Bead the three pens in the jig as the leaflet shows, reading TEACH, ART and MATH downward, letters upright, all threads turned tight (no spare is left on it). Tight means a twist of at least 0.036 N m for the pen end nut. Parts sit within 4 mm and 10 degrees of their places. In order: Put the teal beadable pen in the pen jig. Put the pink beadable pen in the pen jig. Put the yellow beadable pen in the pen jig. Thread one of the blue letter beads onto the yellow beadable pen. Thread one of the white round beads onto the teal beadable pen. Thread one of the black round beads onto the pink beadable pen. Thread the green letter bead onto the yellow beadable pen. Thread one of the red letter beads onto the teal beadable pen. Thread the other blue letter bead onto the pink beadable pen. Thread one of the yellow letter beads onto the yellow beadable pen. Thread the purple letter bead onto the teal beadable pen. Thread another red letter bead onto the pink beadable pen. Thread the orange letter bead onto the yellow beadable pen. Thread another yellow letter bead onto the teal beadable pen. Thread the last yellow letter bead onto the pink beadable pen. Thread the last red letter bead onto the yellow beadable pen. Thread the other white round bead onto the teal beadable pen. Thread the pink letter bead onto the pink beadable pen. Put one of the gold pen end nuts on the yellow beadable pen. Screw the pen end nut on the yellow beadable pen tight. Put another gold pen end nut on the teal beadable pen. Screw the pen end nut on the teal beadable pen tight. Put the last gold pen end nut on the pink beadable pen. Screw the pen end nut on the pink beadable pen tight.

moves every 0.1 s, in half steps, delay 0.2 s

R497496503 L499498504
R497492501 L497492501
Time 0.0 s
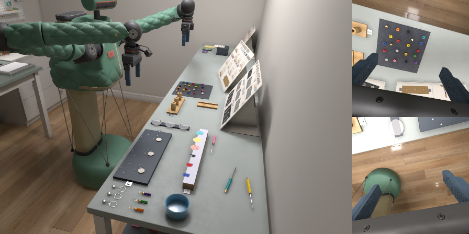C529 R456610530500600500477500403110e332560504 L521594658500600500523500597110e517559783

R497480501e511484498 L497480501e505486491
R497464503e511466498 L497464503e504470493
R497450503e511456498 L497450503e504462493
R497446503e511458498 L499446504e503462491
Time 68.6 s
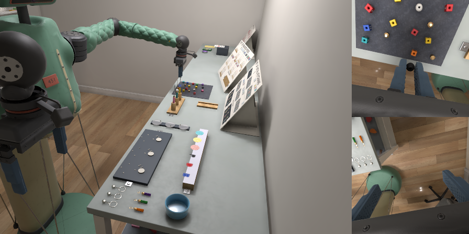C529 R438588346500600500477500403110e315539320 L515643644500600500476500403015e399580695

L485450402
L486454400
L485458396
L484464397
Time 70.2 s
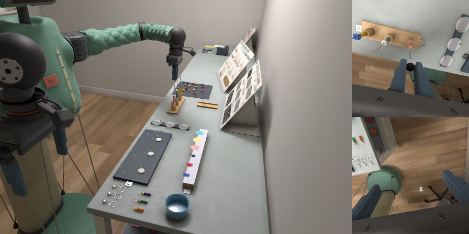C529 R439588346500600500477500403110e315539320 L504621565500600500476500403015e448582677

hold
L499498502500502500500
hold
L497500501
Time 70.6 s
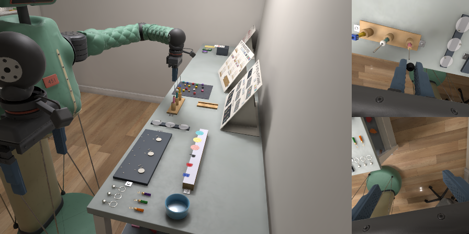C529 R438588346500600500477500403110e315539320 L504621565500600500476500403015e448582677

L499504504
L501508504
L502508505
L501508503
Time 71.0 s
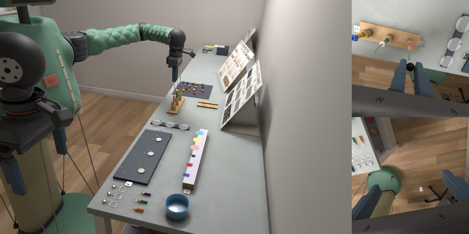C529 R438588346500600500477500403110e315539320 L505622566500600500475500403015e448582677

L499508502
L499508502
L499508502
L497510501
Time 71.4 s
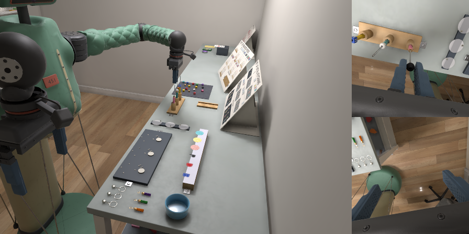C529 R438588346500600500477500403110e315539320 L505624566500600500475500403015e448583677

L497510501
L497510501
L497510501
L497510501
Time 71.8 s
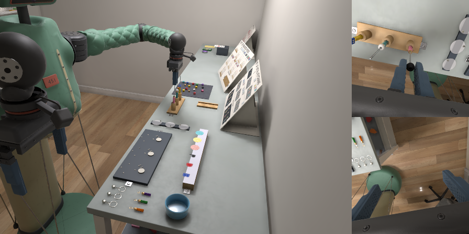C529 R438588346500600500477500403110e315539320 L505627566500600500475500403015e448583677

L497508501
L497508501
L497510501
L497510501
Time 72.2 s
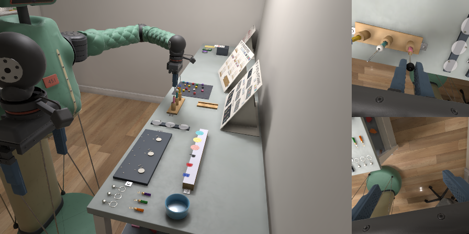C529 R438588346500600500477500403110e315539320 L505630566500600500475500403015e447584678

L497508501
L499508504
L499510504e505496498
L497510501
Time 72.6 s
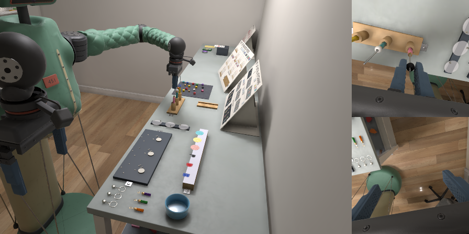C529 R438588346500600500477500403110e315539320 L505632566500600500475500403015e447585678

L497508501
L497508501
L497510501
L497510501
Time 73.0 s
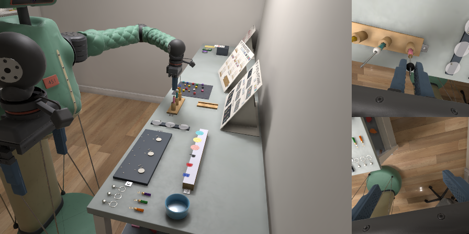C529 R438588346500600500477500403110e315539320 L505634566500600500475500403015e447584678

L497510501
L497508501
L497508501
L499508502
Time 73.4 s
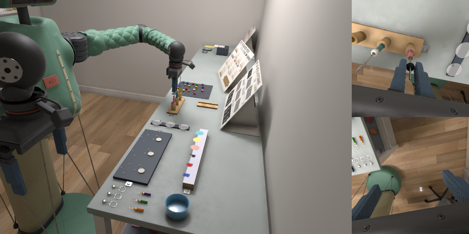C529 R438588346500600500477500403110e315539320 L505637566500600500475500403015e447585678

L499510502
L497510501
L497508501
L497508501
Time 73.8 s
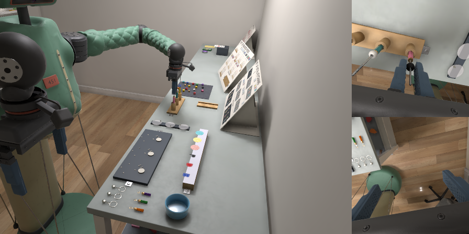C529 R438588346500600500477500403110e315539320 L505640566500600500475500403015e447586678

L497510501
L497510501
L497510501
L497506501
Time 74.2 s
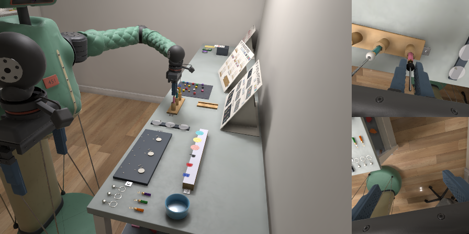C529 R438588346500600500477500403110e315539320 L504642566500600500475500403015e447586678

hold
hold
L499498502
hold
L499500504
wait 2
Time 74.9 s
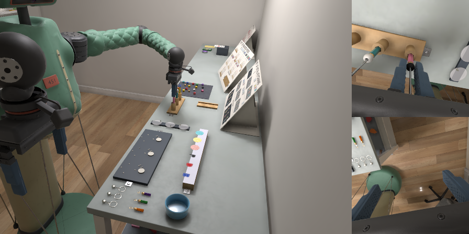C529 R438588346500600500477500403110e315539320 L504644566500600500475500403015e447587678

hold
L499498502501500498510
L499498502501500498506
hold
hold
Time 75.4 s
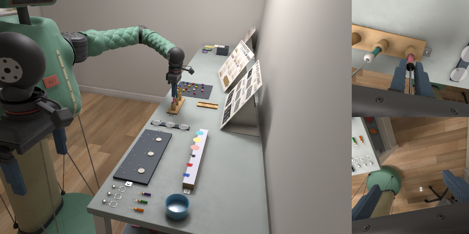C529 R438588346500600500477500403110e315539320 L505644566500600500475500403015e446587678

hold
hold
L497486501
L497464501
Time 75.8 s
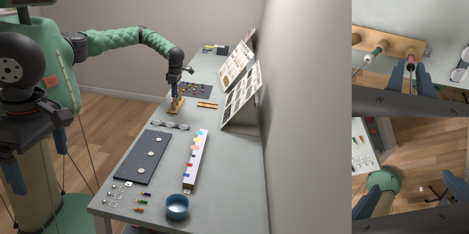C529 R438588346500600500477500403110e315539320 L505644566500600500475500403021e446587678

L497438501
L497416501
L499416508
L506426519
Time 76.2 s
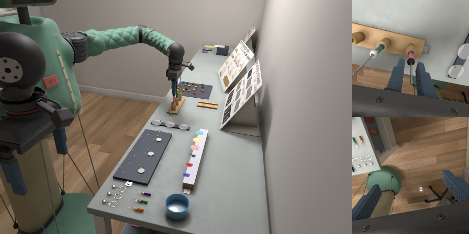C529 R438588346500600500477500403110e315539320 L504636566501600500475500403021e446585678

L516446541
L525470568500498500500e466490518
L534488588500494500500e454494522
L539502598500494500500e452498524
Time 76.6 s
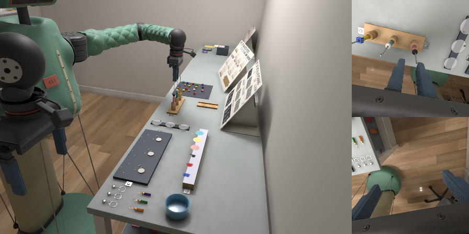C529 R438588346500600500477500403110e315539320 L506621570501600500475500403021e444582679

L539510598500492500500e455500521
L539514598500490500500
L539520596500490500500
L538524593501488498500
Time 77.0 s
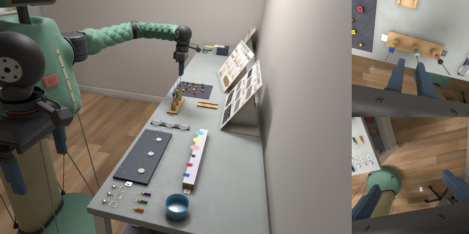C529 R438588346500600500477500403110e315539320 L514621590500600500480500402021e433581685

L537524591501488498500
L536526593500488500500
L536528593500488500500
L536530593503488499500
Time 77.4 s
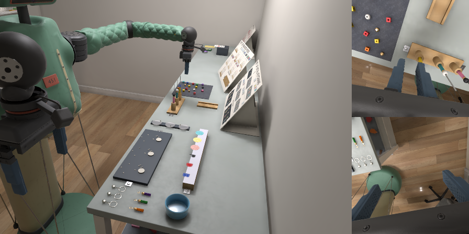C529 R438588346500600500477500403110e315539320 L524627613500600500489500401021e423581689

L537532589503488499500
L537534589501488498500
L534538588501488498500
L534540588501490498500
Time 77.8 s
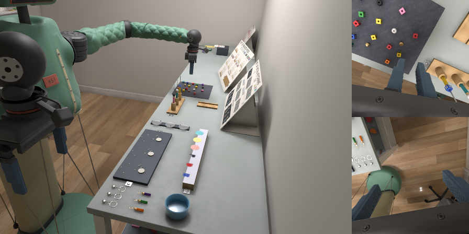C529 R438588346500600500477500403110e315539320 L533635633500600500498500400021e420582690

L533544583500492500500
L533548583501492498500
L530554574503494499500
L525558563503496499500
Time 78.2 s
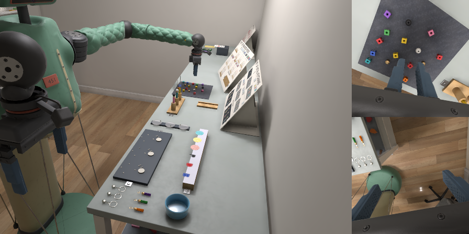C529 R438588346500600500477500403110e315539320 L540643650500600499505499400021e420582690

L519558544
L508548520
L501532504
L498508499
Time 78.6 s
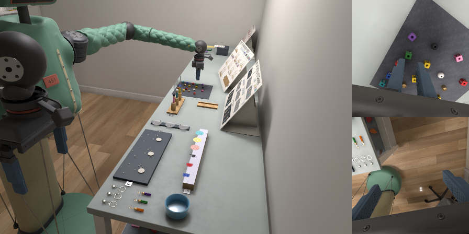C529 R439588347500600500477500403110e315539320 L546658665500600500508500400021e423584689

hold
hold
hold
hold
